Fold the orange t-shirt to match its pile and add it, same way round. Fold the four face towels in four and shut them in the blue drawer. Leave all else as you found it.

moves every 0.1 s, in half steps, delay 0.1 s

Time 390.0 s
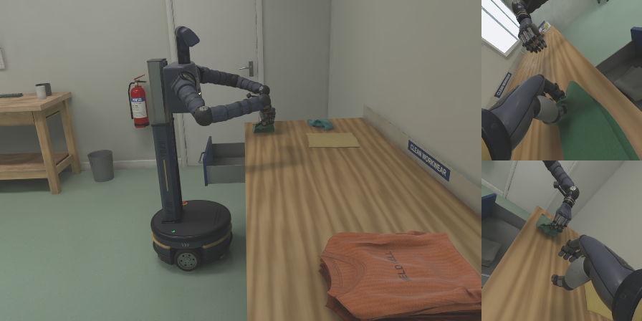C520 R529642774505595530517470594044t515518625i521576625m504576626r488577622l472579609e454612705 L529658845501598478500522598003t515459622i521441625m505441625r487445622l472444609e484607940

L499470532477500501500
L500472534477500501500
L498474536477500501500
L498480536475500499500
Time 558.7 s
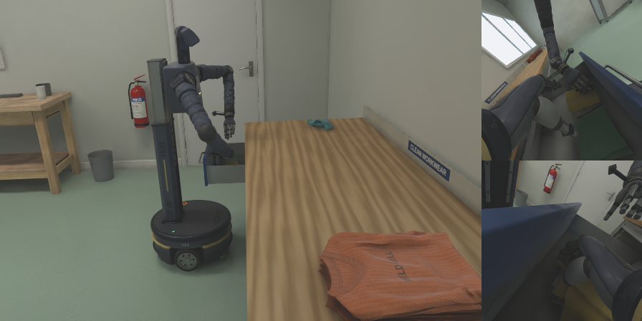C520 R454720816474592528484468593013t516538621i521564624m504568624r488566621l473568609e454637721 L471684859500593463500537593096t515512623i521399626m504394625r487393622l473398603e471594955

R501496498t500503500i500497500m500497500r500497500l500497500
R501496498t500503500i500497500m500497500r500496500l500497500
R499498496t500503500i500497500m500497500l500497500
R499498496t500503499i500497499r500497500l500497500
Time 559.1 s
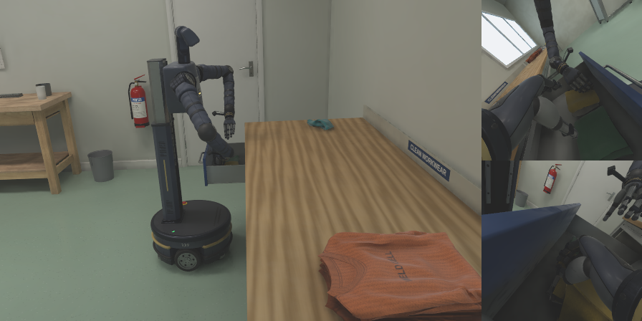C520 R454719816474592528484468593006t516541621i521561624m504564624r488563622l472565609e454636720 L471684859500593463500537593096t515512623i521399626m504394625r487393622l473398603e471594955

R501498496t500503499i500497499m500497500r500497500l500497500
Rt500503499r500497500
R501500498
R501502496i499497500m500499500l500499500
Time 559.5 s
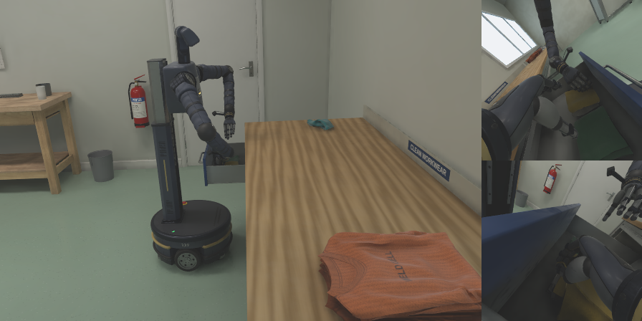C520 R454718815474592528484468593002t516543621i521559624m504561624r488559622l472561609e454636720 L471684859500593463500537593096t515512623i521399626m504394625r487393622l473398603e471594955

R501502496t500503499r500499500l500499500
Ri500496499m500499499r500498500l500498500
R501500498t500504499i500496499m500498500
hold
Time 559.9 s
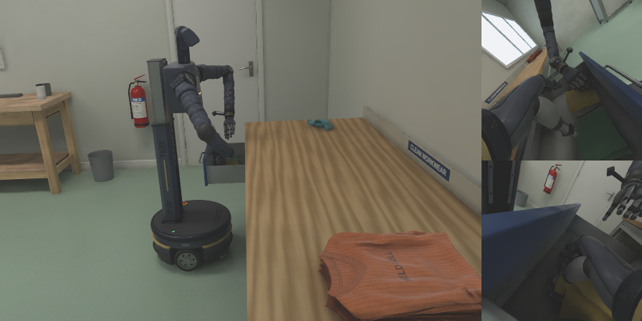C520 R454719814474592528484468593001t516543621i521558624m504560624r488558622l472560609e453636720 L471684859500593463500537593096t515512623i521399626m504394625r487393622l473398603e471594955

Rm500499500
Rt501505499i500496499m500499500r500499500l500499500
Ri500495499r500498500
Rm500499500l500499500
Rt501506498i500494498m500498499r500498500l500498500
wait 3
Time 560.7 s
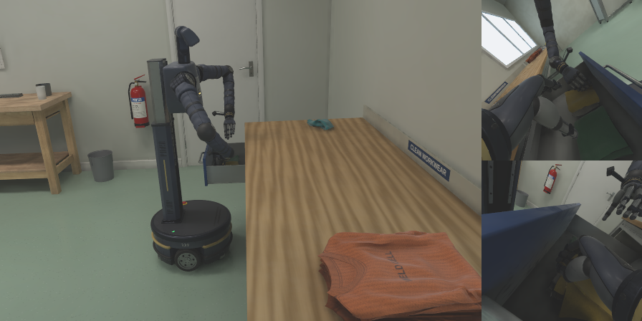C520 R455719814474592528484468593000t516544622i521558625m504557624r487555622l472556609e453636719 L471684859500593463500537593096t515512623i521399626m504394625r487393622l473398603e471594955

Rr500499499
Rt500506498
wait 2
Ri499494498m500498500
R499498498r500499500
R501494498499498498500
R503490495499498496500l500499500
R504488493499498496500
R506486492498496494500
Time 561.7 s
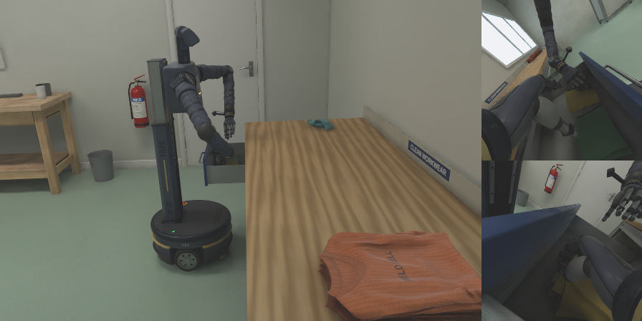C520 R455717813475593527483468593000t516544622i521558625m504557624r487554621l472556609e453634719 L471684859500593463500537593096t515512623i521399626m504394625r487393622l473398603e471594955

R507486489496496495500
R507490489496496495500
R509494487498496494500
R512494486498496494500
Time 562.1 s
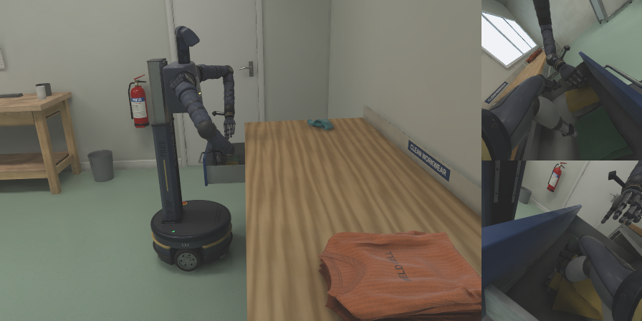C520 R457715811478594524479471593000t516544622i521558625m504557624r487554621l472555609e455631717 L471684859500593463500537593096t515512623i521399626m504394625r487393622l473398603e471594955

R512494486498496494500
R512496486498496494500
R512500486498496494500
R512502486498496494500
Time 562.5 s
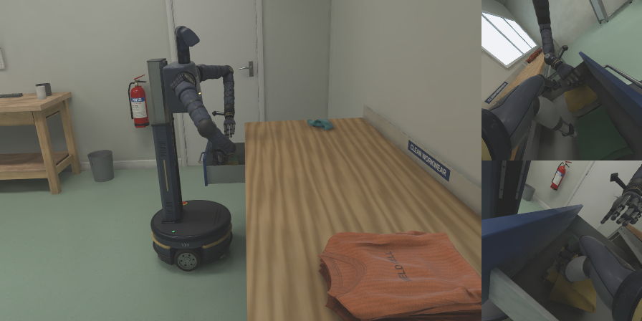C520 R459714808481596523475473593000t516544622i521558625m504557624r487554621l472555609e455629715 L471684859500593463500537593096t515512623i521399626m504394625r487393622l473398603e471594955

R511504486499496496500
R509506487499498496500
R507508489499498496500
R506508492
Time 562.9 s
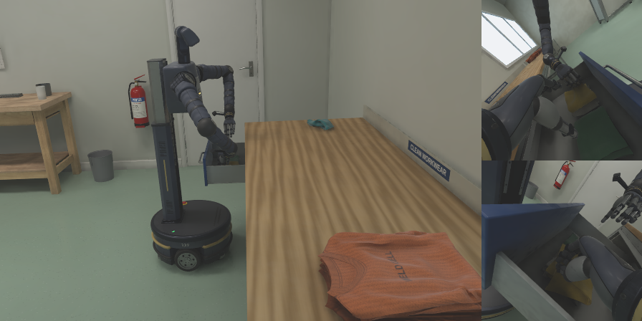C520 R462715805484596521472475593000t516544622i521558625m504557624r487554621l472555609e454628715 L471684859500593463500537593096t515512623i521399626m504394625r487393622l473398603e471594955

R505506494499498498500
hold
hold
hold
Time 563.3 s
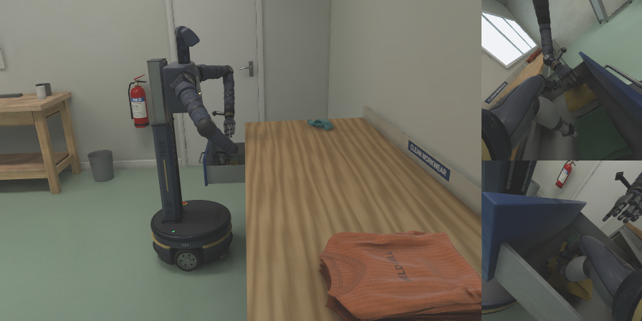C520 R463716804485597521470476592000t516544622i521558625m504557624r487554621l472555609e454629715 L471684859500593463500537593096t515512623i521399626m504394625r487393622l473398603e471594955

R500500500t500505498l500501500
R499502498t500498500i500498499m500502500r500504500l500504500
R501502496t499490502i500503500m500505501r500508500l500507500
R501502496t499488503i500505501m500506501r500509500l500507500
R501502498t500487502i500507501m500506501r500508500l500508500
R501502498t500492501
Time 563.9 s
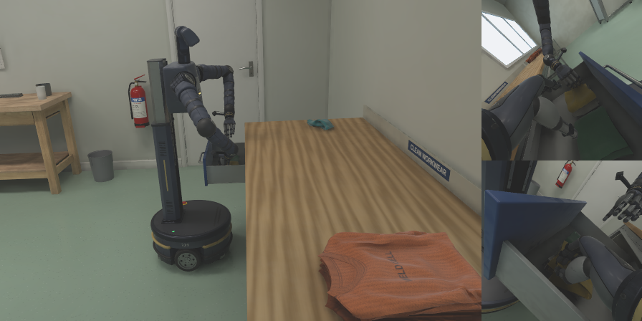C520 R463716803485597521470476592012t515534624i521561625m504562625r487562621l472562609e454629715 L471684859500593463500537593096t515512623i521399626m504394625r487393622l473398603e471594955

R501502498t500495500i500503500m500503500r500503500l500505500
R501502496t500498500m500502500
R502500493498500499500i500501500e508490498
R503498491493500496500t500498500i500502500m500502500r500502500l500502500
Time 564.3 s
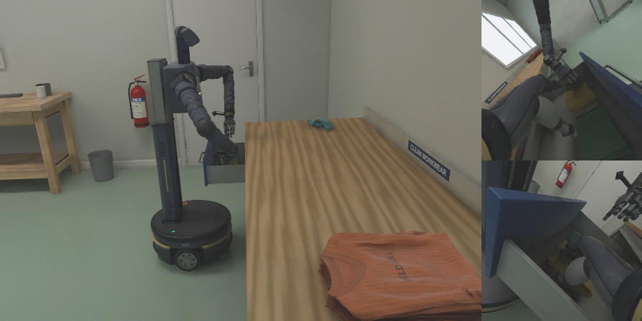C520 R463717802486597521470476592022t515528624i521565625m504565625r487566621l472568609e454629715 L471684859500593463500537593096t515512623i521399626m504394625r487393622l473398603e471594955

R505494488488502493500
R502490487485502492500
R501480489488504493500
R501470496493508496500t500496500i500504500m500504500r500504500l500504500
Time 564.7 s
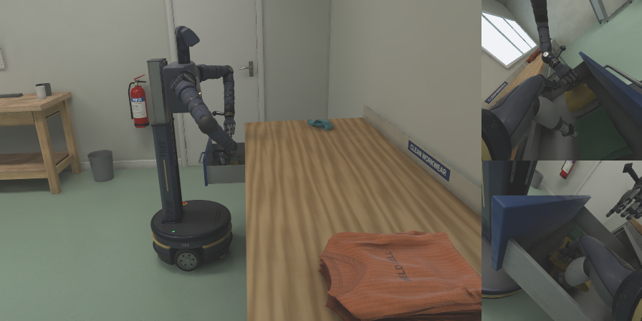C520 R464715799491599512470486594026t515526624i521567625m504567625r487568621l472570609e456624713 L471684859500593463500537593096t515512623i521399626m504394625r487393622l473398603e471594955

R501464496497510497500t500495500i500505500m500505500r500505500l500505500
R503462495501510498500
R502464493506510498500
R504466493510512499500m500501500
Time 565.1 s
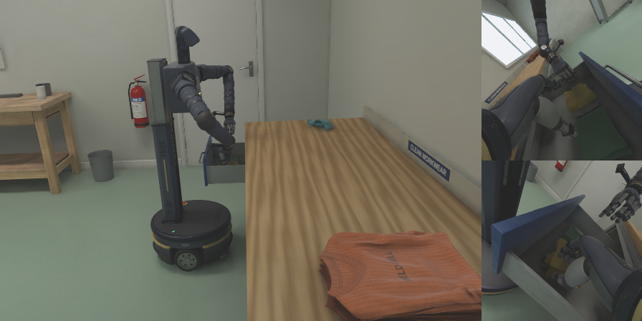C520 R465707798494599511477488597035t515522624i521572625m504572625r487572621l472574609e455619709 L471684859500593463500537593096t515512623i521399626m504394625r487393622l473398603e471594955

R506468492511512501500
R508468491511512501500
R510468493510514499500
R510468493510514499500
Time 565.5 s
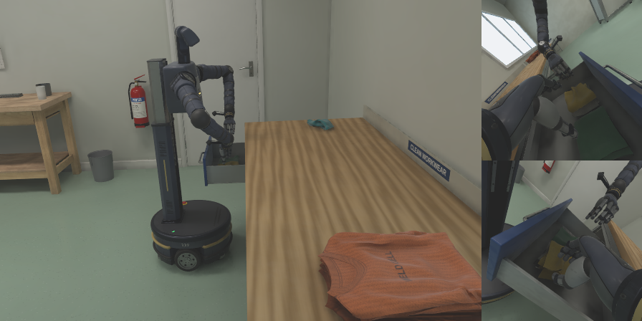C520 R466700797495598520486480597036t515521624i521572625m504572625r487573621l472574609e449615705 L471684859500593463500537593096t515512623i521399626m504394625r487393622l473398603e471593955

R514468490510512499500
R514470490508512500500
R514472492508512500500
R514476492508510500500
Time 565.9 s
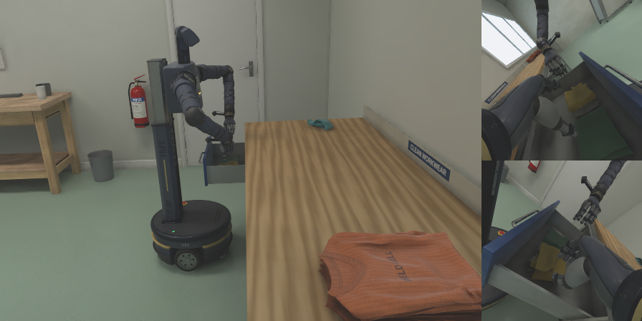C520 R470693795498596526496473596036t515521624i521572625m504572625r487573621l472574609e443611701 L471684859500593463500537593096t515512623i521399626m504394625r487393622l473398603e471593955

R510482493506506500500
R505490496504504501500
R504496499
hold
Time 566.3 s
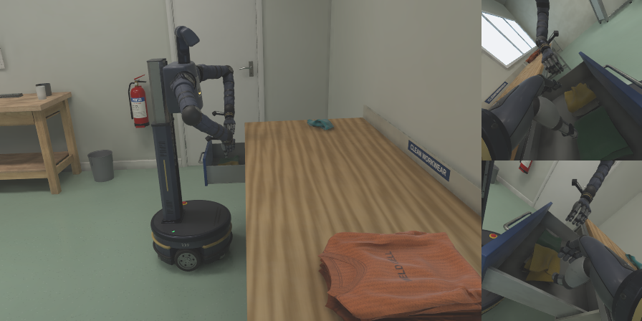C520 R471690794499595531500469595036t515521624i521572625m504572625r487573621l472574609e440609700 L471684859500593463500537593096t515512623i521399626m504394625r487393622l473398603e471593955

hold
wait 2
R499490498 L499490504t500492502i500501500m500504500r500504500l500504502
R499478496502502499500 L500480508498498501500t500491502i500507500m500512500r500512500l500505503e484484515
R501464496504502499500e491476490 L503466516498496499500t500492501m500511500l499505503e459482525
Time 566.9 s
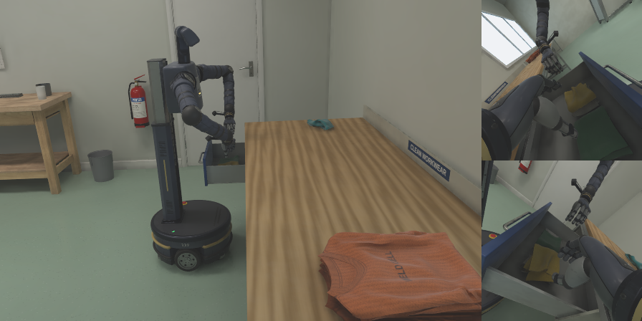C520 R472689794499595531500469595036t515521624i521572625m504572625r487573621l472574609e440609699 L471683859500593463500537593096t515511623i521400626m504395625r487394622l473399604e471593956

R503454495504502501500 L504454522498496499500t500496500i500501499m500505500r500504500l499502501e446476535
R507450494504502501500 L509448524498496501500t500497500i500500499m500502500r500502500e438472537
R508448491506502500500 L512448526498496501500t500497501i500499500m500502500e431480533
R512446492506502500500 L514448525498494501500t500501500i500499500m500501500l500501500e426486533
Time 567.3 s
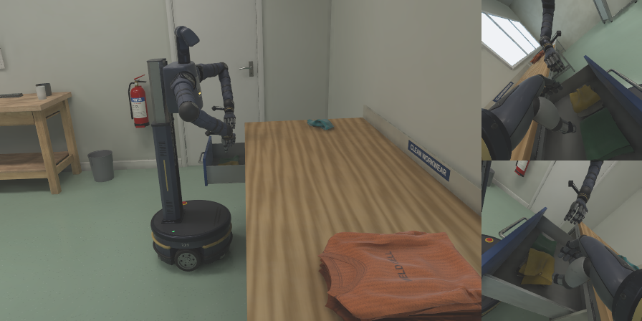C520 R472680793500594534502466594036t515521624i521572625m504572625r487573621l472574609e437604697 L472674863501592461497539592082t515502625i521405626m504405625r487403622l472405607e460588962

R515446493506502500500 L516452526498492501500t500493500i500507500m500508500r500507500l500505502e427490528
R517448495506502500500 L521458527498488501500t500492499i500510500m500505500r500510500l500505502e429498521
R520452498504504499500 L531464526498482501500t500491500i500510500m500505500r500504500l500505501e434504518
R527458500502508499500 L540468523498478501500t500498500i500503500m500505500r500505500l500503500e443508511
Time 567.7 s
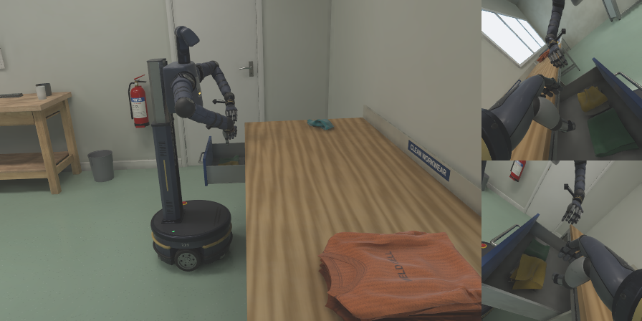C520 R475668791501592538503462592036t515521624i521572625m504572625r487573621l472574609e433598695 L476663869504592460491540591070t515496625i521411626m504411625r488410622l472410609e444586968

R536462502502508499500 L551470522498476499500i500499500m500501500e459510508
R545466503500508500500 L559474524498476499500t500494500i500502500m500501500e473504502
R554468505500510500500 L569476521498476499500t500498500i500502500m500502500e491500498
R560468505500510500500 L573478520498474499500m500502500e503500497
